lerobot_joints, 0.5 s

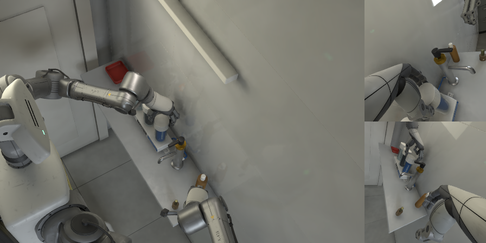R joints 69 76 -93 125 -133 33 -134, 464 -208 182, 0 0 -100, 76 65 0, 60, tips 12 13 134, 26 88 135, 7 89 135, -11 43 71. L joints 22 35 -37 124 31 -78 22, 554 137 167, 0 0 -100, -81 58 0, 51, tips 13 -16 134, 26 -84 135, 7 -84 135, -11 -47 60. Torso joints 875. Base. Camera 81 -547 1600, 33 39 -86, 84 -53 8
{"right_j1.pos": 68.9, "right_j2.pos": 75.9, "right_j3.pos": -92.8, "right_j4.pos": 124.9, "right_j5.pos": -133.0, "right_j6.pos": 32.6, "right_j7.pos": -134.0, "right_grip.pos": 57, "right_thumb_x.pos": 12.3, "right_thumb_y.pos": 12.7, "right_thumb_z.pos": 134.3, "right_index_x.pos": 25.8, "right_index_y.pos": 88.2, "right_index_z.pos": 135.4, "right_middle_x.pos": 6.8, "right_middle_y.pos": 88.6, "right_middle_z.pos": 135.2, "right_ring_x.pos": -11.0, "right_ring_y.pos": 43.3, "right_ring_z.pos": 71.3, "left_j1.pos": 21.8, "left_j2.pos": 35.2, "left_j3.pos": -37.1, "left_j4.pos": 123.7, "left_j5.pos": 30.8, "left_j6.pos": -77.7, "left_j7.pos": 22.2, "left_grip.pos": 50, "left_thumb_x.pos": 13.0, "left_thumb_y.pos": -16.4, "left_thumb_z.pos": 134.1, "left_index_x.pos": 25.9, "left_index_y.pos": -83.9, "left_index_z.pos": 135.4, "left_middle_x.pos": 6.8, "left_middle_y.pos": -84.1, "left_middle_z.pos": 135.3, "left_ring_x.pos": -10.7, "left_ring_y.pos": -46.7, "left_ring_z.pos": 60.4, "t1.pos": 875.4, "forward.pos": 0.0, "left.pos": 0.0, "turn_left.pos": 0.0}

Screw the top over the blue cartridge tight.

{"right_j1.pos": 68.9, "right_j2.pos": 76.0, "right_j3.pos": -92.8, "right_j4.pos": 124.9, "right_j5.pos": -133.0, "right_j6.pos": 32.6, "right_j7.pos": -134.0, "right_grip.pos": 58, "right_thumb_x.pos": 12.2, "right_thumb_y.pos": 12.3, "right_thumb_z.pos": 133.9, "right_index_x.pos": 25.8, "right_index_y.pos": 88.3, "right_index_z.pos": 135.4, "right_middle_x.pos": 6.8, "right_middle_y.pos": 89.0, "right_middle_z.pos": 135.1, "right_ring_x.pos": -11.0, "right_ring_y.pos": 43.2, "right_ring_z.pos": 71.4, "left_j1.pos": 25.5, "left_j2.pos": 40.6, "left_j3.pos": -37.6, "left_j4.pos": 121.5, "left_j5.pos": 47.0, "left_j6.pos": -71.4, "left_j7.pos": 5.7, "left_grip.pos": 36, "left_thumb_x.pos": 15.0, "left_thumb_y.pos": -43.5, "left_thumb_z.pos": 128.1, "left_index_x.pos": 24.6, "left_index_y.pos": -70.1, "left_index_z.pos": 133.3, "left_middle_x.pos": 6.6, "left_middle_y.pos": -71.1, "left_middle_z.pos": 132.1, "left_ring_x.pos": -10.6, "left_ring_y.pos": -46.8, "left_ring_z.pos": 60.4, "t1.pos": 875.4, "forward.pos": -0.1, "left.pos": 0.0, "turn_left.pos": 0.0}
